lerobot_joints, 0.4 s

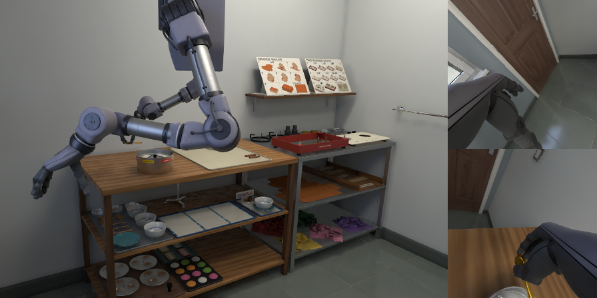R joints -31 49 95 14 -31 49, 341 -560 163, 2 -1 -100, 93 -36 3, 20, tips 15 30 124, 22 65 126, 5 66 125, -12 43 57, -28 40 52. L joints -26 25 126 13 -62 16, 353 346 232, 0 0 -100, -100 0 0, 96, tips 15 12 123, 26 -105 124, 5 -106 125, -16 -106 122, -40 -102 103. Torso joints 695. Base. Camera 7 1307 593, -8 -97 -24, -100 8 3
{"right_j1.pos": -31.0, "right_j2.pos": 48.5, "right_j3.pos": 95.3, "right_j4.pos": 14.4, "right_j5.pos": -31.0, "right_j6.pos": 48.6, "right_grip.pos": 21, "right_thumb_x.pos": 15.4, "right_thumb_y.pos": 29.8, "right_thumb_z.pos": 123.8, "right_index_x.pos": 22.0, "right_index_y.pos": 64.8, "right_index_z.pos": 125.5, "right_middle_x.pos": 5.0, "right_middle_y.pos": 65.7, "right_middle_z.pos": 125.3, "right_ring_x.pos": -11.7, "right_ring_y.pos": 42.7, "right_ring_z.pos": 57.1, "right_little_x.pos": -27.7, "right_little_y.pos": 40.0, "right_little_z.pos": 51.9, "left_j1.pos": -25.6, "left_j2.pos": 24.6, "left_j3.pos": 126.1, "left_j4.pos": 12.5, "left_j5.pos": -61.9, "left_j6.pos": 16.2, "left_grip.pos": 100, "left_thumb_x.pos": 15.0, "left_thumb_y.pos": 12.0, "left_thumb_z.pos": 123.1, "left_index_x.pos": 25.9, "left_index_y.pos": -105.4, "left_index_z.pos": 124.4, "left_middle_x.pos": 5.0, "left_middle_y.pos": -106.2, "left_middle_z.pos": 125.3, "left_ring_x.pos": -16.1, "left_ring_y.pos": -106.3, "left_ring_z.pos": 121.7, "left_little_x.pos": -39.7, "left_little_y.pos": -102.0, "left_little_z.pos": 103.2, "t1.pos": 695.3, "forward.pos": 0.0, "left.pos": 0.0, "turn_left.pos": 0.0}

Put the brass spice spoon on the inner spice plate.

{"right_j1.pos": -30.1, "right_j2.pos": 45.1, "right_j3.pos": 95.6, "right_j4.pos": 2.8, "right_j5.pos": -41.0, "right_j6.pos": 68.0, "right_grip.pos": 5, "right_thumb_x.pos": 16.0, "right_thumb_y.pos": 35.8, "right_thumb_z.pos": 122.2, "right_index_x.pos": 22.1, "right_index_y.pos": 61.8, "right_index_z.pos": 124.9, "right_middle_x.pos": 5.0, "right_middle_y.pos": 61.6, "right_middle_z.pos": 123.9, "right_ring_x.pos": -11.7, "right_ring_y.pos": 42.6, "right_ring_z.pos": 57.1, "right_little_x.pos": -27.7, "right_little_y.pos": 40.0, "right_little_z.pos": 51.9, "left_j1.pos": -25.6, "left_j2.pos": 24.6, "left_j3.pos": 126.1, "left_j4.pos": 12.5, "left_j5.pos": -61.9, "left_j6.pos": 16.2, "left_grip.pos": 100, "left_thumb_x.pos": 15.0, "left_thumb_y.pos": 11.9, "left_thumb_z.pos": 123.1, "left_index_x.pos": 25.9, "left_index_y.pos": -105.4, "left_index_z.pos": 124.4, "left_middle_x.pos": 5.0, "left_middle_y.pos": -106.2, "left_middle_z.pos": 125.3, "left_ring_x.pos": -16.1, "left_ring_y.pos": -106.3, "left_ring_z.pos": 121.7, "left_little_x.pos": -39.7, "left_little_y.pos": -102.0, "left_little_z.pos": 103.2, "t1.pos": 695.3, "forward.pos": 0.0, "left.pos": -0.1, "turn_left.pos": 0.0}
